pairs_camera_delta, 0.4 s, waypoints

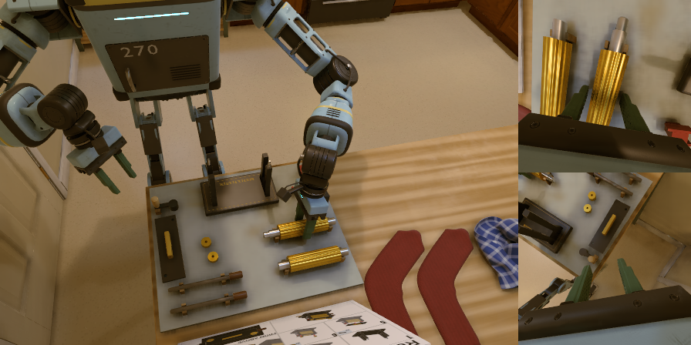R -320 20 830, 33 73 60, -52 67 -53, 44. L 117 142 941, -11 80 59, -24 -59 77, 54. Base. Camera 872, 4 -59 -80

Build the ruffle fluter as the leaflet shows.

R: position x=+0 y=+0 z=+0 | L: position x=-1 y=+4 z=+2 rotation rx=-0.1 ry=+0.0 rz=+0.0 grip=-40 | base forward=+0 left=+0 turn_left=+0.0
